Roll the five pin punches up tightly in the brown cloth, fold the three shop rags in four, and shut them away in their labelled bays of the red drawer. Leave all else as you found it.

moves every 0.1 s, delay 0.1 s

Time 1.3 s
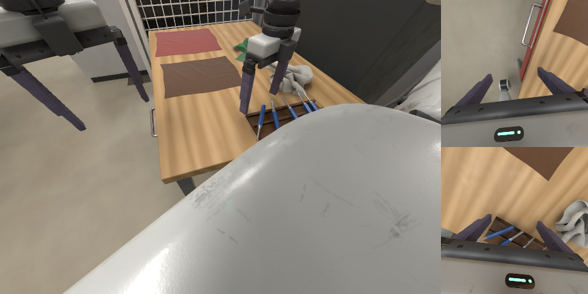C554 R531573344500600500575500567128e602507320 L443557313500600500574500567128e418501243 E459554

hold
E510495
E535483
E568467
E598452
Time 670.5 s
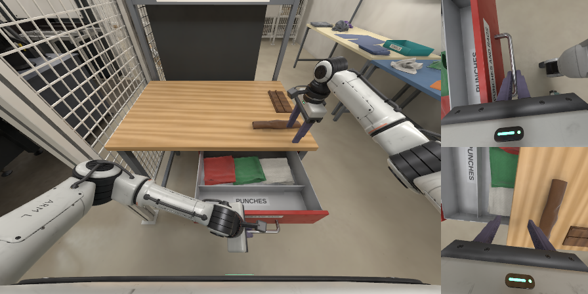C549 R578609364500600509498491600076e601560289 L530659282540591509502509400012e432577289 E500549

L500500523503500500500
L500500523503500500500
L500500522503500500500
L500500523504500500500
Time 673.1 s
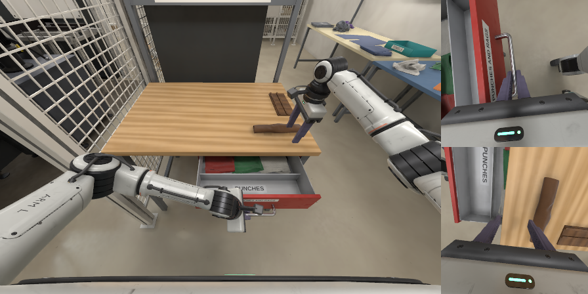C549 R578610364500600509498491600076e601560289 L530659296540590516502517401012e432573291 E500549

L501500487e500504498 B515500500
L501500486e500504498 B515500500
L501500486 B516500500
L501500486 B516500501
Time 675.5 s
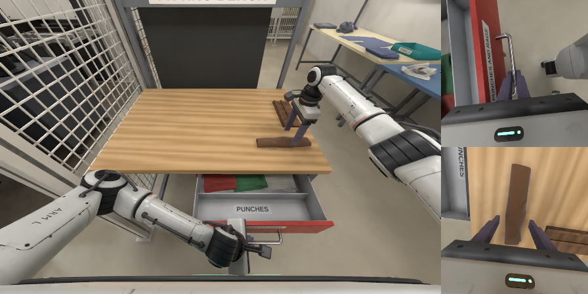C549 R580618368499600500498500600082e592557294 L530659273540590516502517401012e434582286 E500549

R501516500
R500515500
R500511500
R500508500
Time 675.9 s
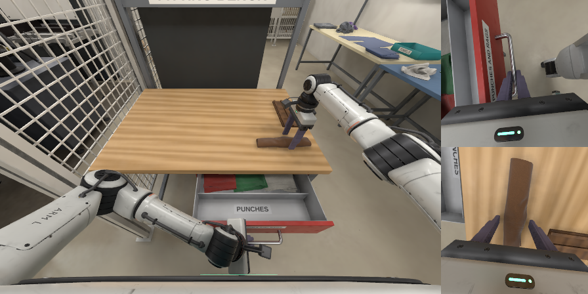C549 R580625368500600500498500600082e591560294 L530659273540590516502517401012e434582286 E500549

R500506501
R500505500
hold
hold
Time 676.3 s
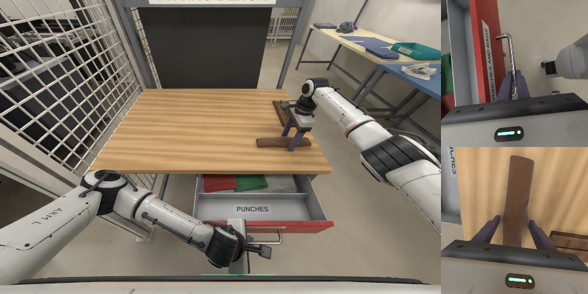C549 R580628368500600500498500600082e590561294 L530659273540590516502517401012e434582286 E500549

hold
R500500500500500500492
hold
hold
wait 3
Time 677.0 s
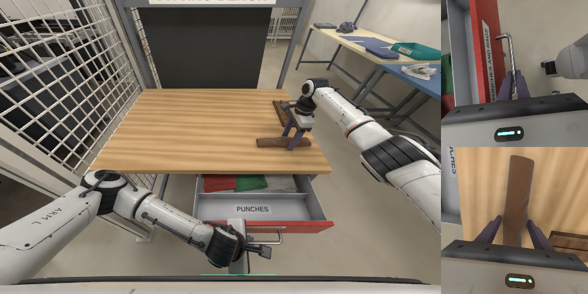C549 R580628368500600500498500600074e590561294 L530659273540590516502517401012e434582286 E500549

R500500500500500500492
hold
hold
hold
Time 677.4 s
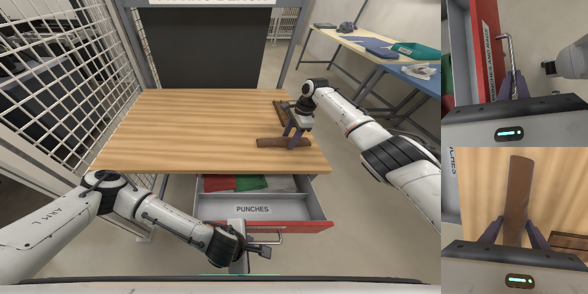C549 R580628368500600500498500600066e590561294 L530659273540590516502517401012e434582286 E500549

R500500500500500500492
hold
hold
hold
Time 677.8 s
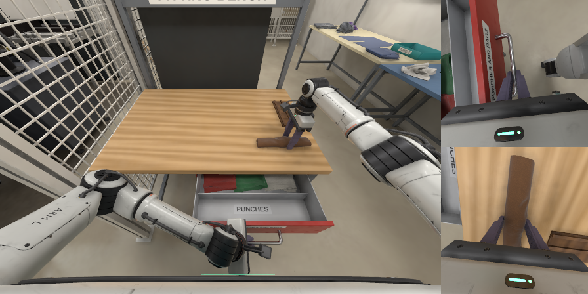C549 R580628368500600500498500600058e590561294 L530659273540590516502517401012e434582286 E500549

hold
hold
hold
hold
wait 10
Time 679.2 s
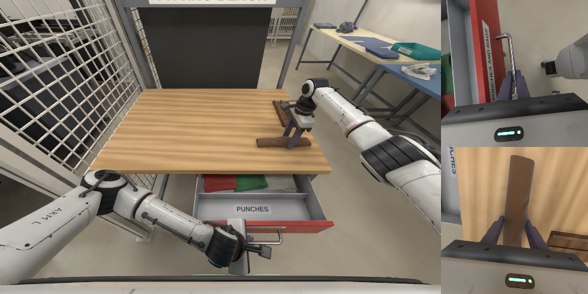C549 R580628368500600500498500600058e590561294 L530659273540590516502517401012e434582286 E500549

hold
hold
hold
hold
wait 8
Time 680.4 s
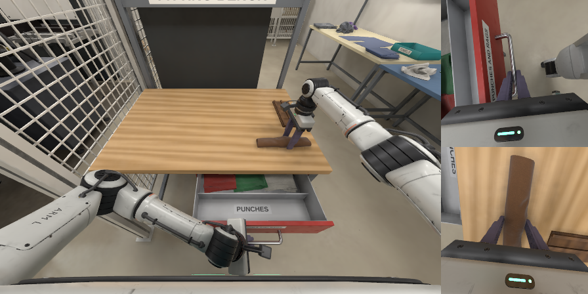C549 R580628368500600500498500600058e590561294 L530659273540590516502517401012e434582286 E500549

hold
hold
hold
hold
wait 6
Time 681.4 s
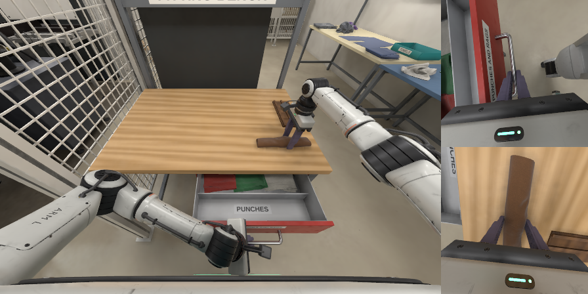C549 R580628368500600500498500600058e590561294 L530659273540590516502517401012e434582286 E500549

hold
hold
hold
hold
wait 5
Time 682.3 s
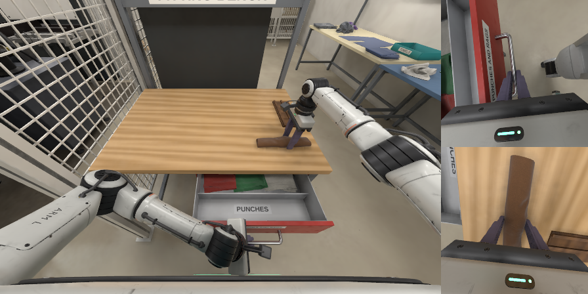C549 R580628368500600500498500600058e590561294 L530659273540590516502517401012e434582286 E500549

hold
R500500500500500500495
hold
hold
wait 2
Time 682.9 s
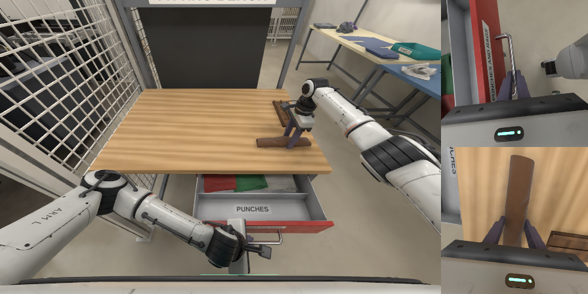C549 R580628368500600500498500600053e590561294 L530659273540590516502517401012e434582286 E500549

hold
R500500500500500500496
hold
hold
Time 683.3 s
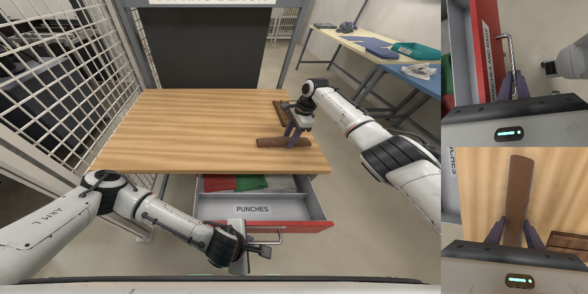C549 R580628368500600500498500600050e590561294 L530659273540590516502517401012e434582286 E500549

hold
R500500500500500500495
hold
hold
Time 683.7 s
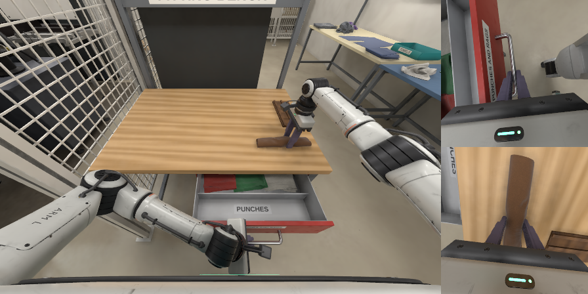C549 R580628368500600500498500600045e590561294 L530659273540590516502517401012e434582286 E500549

hold
R500500500500500500496
hold
R500501500500500500495
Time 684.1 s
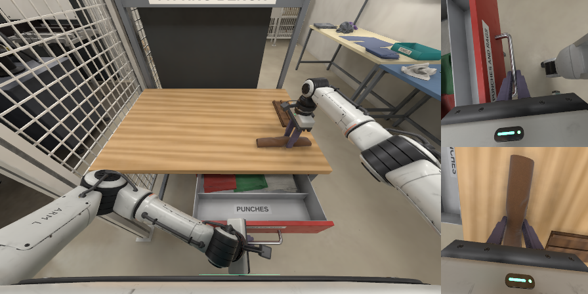C549 R580628368500600500498500600043e590561294 L530659273540590516502517401012e434582286 E500549

hold
R500501500500500500495
hold
R500501500500500500492
